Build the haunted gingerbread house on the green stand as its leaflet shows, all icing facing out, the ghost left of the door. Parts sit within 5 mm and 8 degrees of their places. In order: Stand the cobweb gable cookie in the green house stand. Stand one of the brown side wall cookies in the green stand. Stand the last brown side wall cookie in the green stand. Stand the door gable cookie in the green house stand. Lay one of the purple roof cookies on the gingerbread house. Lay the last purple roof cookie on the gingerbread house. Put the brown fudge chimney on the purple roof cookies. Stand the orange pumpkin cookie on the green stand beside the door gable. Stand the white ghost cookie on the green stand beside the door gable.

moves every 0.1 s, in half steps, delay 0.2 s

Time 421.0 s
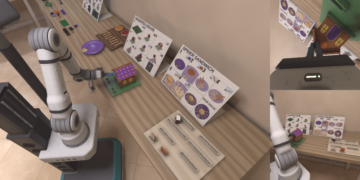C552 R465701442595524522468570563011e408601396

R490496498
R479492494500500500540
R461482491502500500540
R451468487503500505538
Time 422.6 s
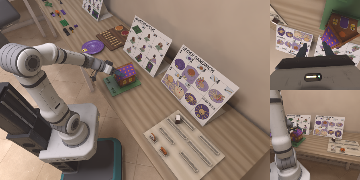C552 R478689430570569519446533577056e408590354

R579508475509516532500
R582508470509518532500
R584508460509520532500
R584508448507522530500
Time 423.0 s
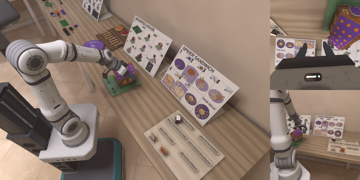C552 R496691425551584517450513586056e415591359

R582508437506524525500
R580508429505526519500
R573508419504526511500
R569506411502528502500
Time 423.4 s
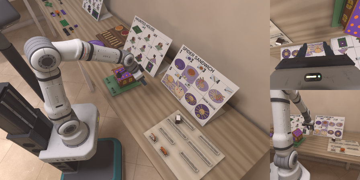C552 R511693416536592515461500592056e424592362

R565508406499528492500
R562512403498528487500
R560518403498530489500
R559522405497530493500
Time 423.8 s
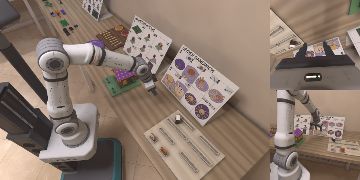C552 R526694398536593511480496598056e431593361

R562532413496528497500
R564540426498526502500
R562548446497522506500
R555550463497516506500
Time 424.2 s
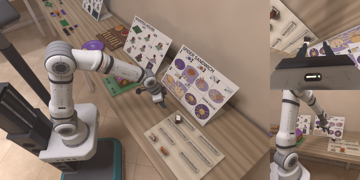C552 R539699378541591502501498600056e439595359

R542548479497510504500
R529542487500506502500
R517532495
R511520498
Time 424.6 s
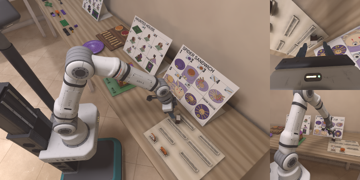C552 R552710369537593496514499599056e456603359

R506508499
hold
hold
R498500500
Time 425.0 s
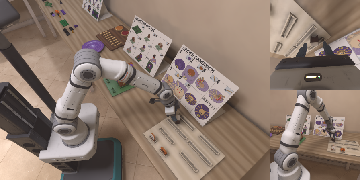C552 R554714368537593496514499599056e458604359

hold
R502504498
R506508499498500500500
R511516498
R515522497498500500500
R515528495498500498500
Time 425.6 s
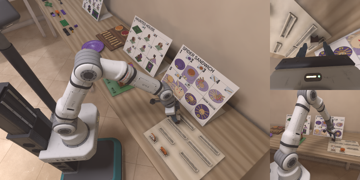C552 R554715368537593495514500599056e459605359

R515530497498500498500
R513528498
R511522498
R507516497
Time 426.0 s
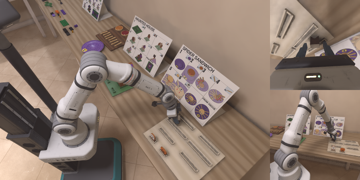C552 R557721367538592494514501599056e464608360

R504510499
hold
hold
R498498500498500500468
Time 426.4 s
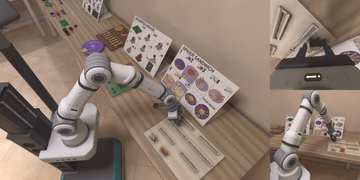C552 R559724367538592494514501599056e467610360

hold
R500500500500500500500
hold
R500500500
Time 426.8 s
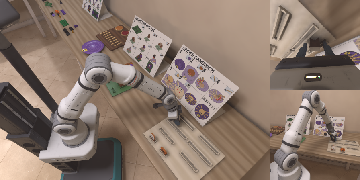C552 R559724367538592493514502599054e467610360

hold
hold
hold
hold
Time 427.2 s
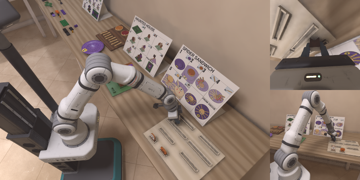C552 R559724367538592493514501599033e467610360

R500496500
R500490500
R500480500
R500474500
R500468500
R500466500
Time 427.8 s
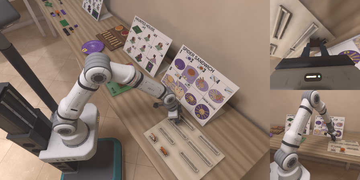C552 R559723367538592493514501599033e466609360

R500474500
R500484500
R500492500
hold
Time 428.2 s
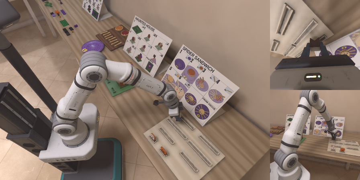C552 R559716367538592493514501599033e463607359

hold
hold
R498488502
R493478507
R480466521500498500500
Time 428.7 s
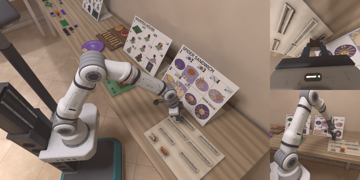C552 R559715367538592493514501599033e462607359

R467462535502494502500
R449460556504490503500
R435466570505486505500
R427470579507482505500
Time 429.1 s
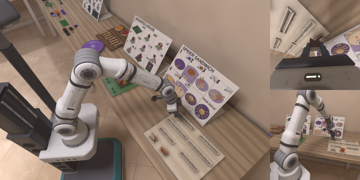C552 R555709371538592494512501599033e457604360

R425474580509482506500
R425476582509482506500
R425476582507480507500
R425474582507480507500
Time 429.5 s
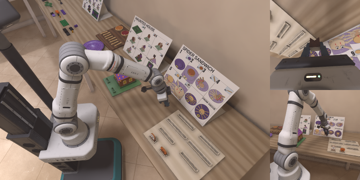C552 R541703386536593503501497600033e445598362

R425474580505482505500
R425474580504482503500
R425474580502482502500
R425474580502482502500
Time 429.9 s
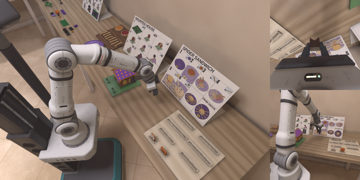C552 R525698403531594511488493599033e435595364

R425474580502482502500
R425474580500482500500
R427474581498482498500
R427474579497482495500
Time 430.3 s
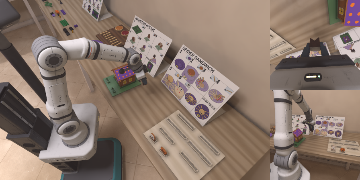C552 R510692420529595515475492597033e426593364

R429474579497484493500
R429476579497484491500
R432476577497484491500
R437482568497488493500
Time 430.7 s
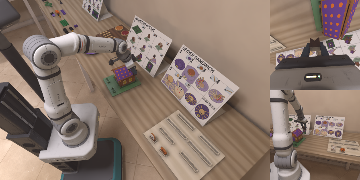C552 R494687436530594517463495593033e420592365

R445492559497492495500
R459508546499494496500
R470520531
R485524516
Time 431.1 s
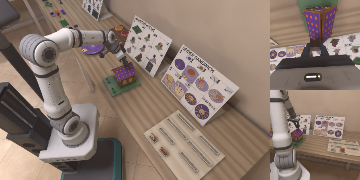C552 R481683451534593517455500590033e417592368

R495520505
hold
hold
hold
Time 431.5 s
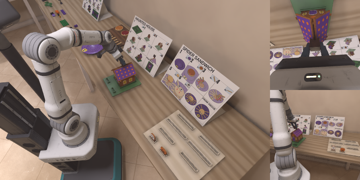C552 R477688455534592518454500589033e418593372

R500502500
R500506500
R498508500500498502500
R498510500
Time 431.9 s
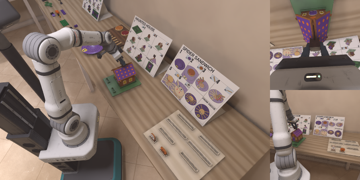C552 R477688455534592518454500589033e418593372

R498510500
R498510500
R498510500
R500510500
